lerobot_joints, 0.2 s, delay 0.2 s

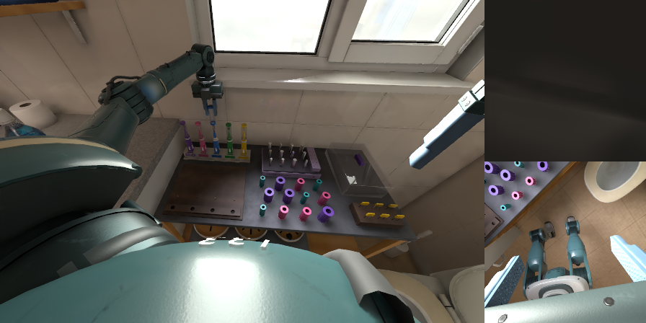R joints 133 39 -95 113 -51 98 -105, 328 -129 468, 0 0 -100, 0 -100 0, 110. L joints 79 51 -67 52 75 -97 27, 556 483 248, 0 0 -100, 47 -88 0, 25. Torso joints 445. Base. Head 32 47. Camera 97 42 605, 58 36 -73, 53 -85 0
{"right_j1.pos": 133.0, "right_j2.pos": 39.4, "right_j3.pos": -94.9, "right_j4.pos": 113.0, "right_j5.pos": -50.6, "right_j6.pos": 97.6, "right_j7.pos": -105.1, "right_grip.pos": 100, "left_j1.pos": 79.3, "left_j2.pos": 50.8, "left_j3.pos": -66.6, "left_j4.pos": 52.2, "left_j5.pos": 75.2, "left_j6.pos": -97.5, "left_j7.pos": 26.9, "left_grip.pos": 23, "t1.pos": 445.5, "forward.pos": 0.0, "left.pos": 0.0, "turn_left.pos": 0.0, "pan.pos": 31.9, "tilt.pos": 46.8}

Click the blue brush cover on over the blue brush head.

{"right_j1.pos": 132.9, "right_j2.pos": 39.4, "right_j3.pos": -94.9, "right_j4.pos": 113.0, "right_j5.pos": -50.6, "right_j6.pos": 97.7, "right_j7.pos": -105.1, "right_grip.pos": 100, "left_j1.pos": 76.5, "left_j2.pos": 51.0, "left_j3.pos": -66.3, "left_j4.pos": 52.6, "left_j5.pos": 75.2, "left_j6.pos": -95.0, "left_j7.pos": 27.1, "left_grip.pos": 19, "t1.pos": 445.4, "forward.pos": 0.2, "left.pos": 0.1, "turn_left.pos": 0.0, "pan.pos": 31.9, "tilt.pos": 46.7}
